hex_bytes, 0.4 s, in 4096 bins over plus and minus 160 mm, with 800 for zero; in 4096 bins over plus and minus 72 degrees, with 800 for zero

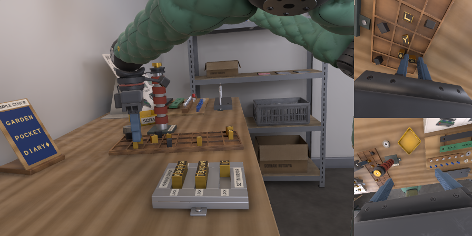R -50 -95 1104, 0 100 0, 10 0 100, 110. L -119 193 759, 0 100 0, 6 0 -100, 24. Camera 234, -1 20 98, 100 7 0

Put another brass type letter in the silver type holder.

8008008008008008000007FA7F9863800800800C87
